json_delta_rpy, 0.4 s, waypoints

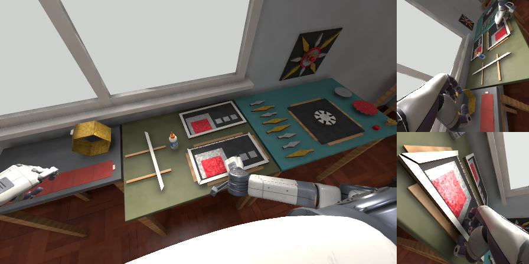R 386 -292 9, 1 -47 -89, 100 2 0, 14, tips 18 26 106, 18 68 108, 7 43 70, -10 41 62, -22 40 57. L 438 356 243, 42 -1 -91, -51 82 -25, 15, tips 17 -26 106, 17 -68 107, 7 -43 74, -9 -40 66, -21 -39 59. Base. Camera 122 -23 726, 59 -19 -78, -30 -95 0

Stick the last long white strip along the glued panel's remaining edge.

{"right": {"position": {"x": 5.8, "y": -3.5, "z": 43.1}, "rotation": {"roll": 4.4, "pitch": -4.9, "yaw": -2.0}, "grip": 0.16, "thumb": {"thumb_x": 0.0, "thumb_y": -0.4, "thumb_z": 0.0}, "index": {"index_x": -0.6, "index_y": 0.9, "index_z": 0.0}, "middle": {"middle_x": 0.0, "middle_y": 0.0, "middle_z": 3.6}, "ring": {"ring_x": 0.0, "ring_y": -0.9, "ring_z": 3.0}, "little": {"little_x": 0.9, "little_y": -0.8, "little_z": 2.5}}, "left": {"position": {"x": 0.1, "y": -0.8, "z": 0.0}, "thumb": {"thumb_x": 0.9, "thumb_y": -1.1, "thumb_z": 0.0}, "index": {"index_x": 0.5, "index_y": 0.9, "index_z": 0.2}, "middle": {"middle_x": 0.0, "middle_y": -0.1, "middle_z": -1.2}, "ring": {"ring_x": 0.0, "ring_y": -0.4, "ring_z": -0.2}, "little": {"little_x": -0.2, "little_y": -0.5, "little_z": -0.5}}}
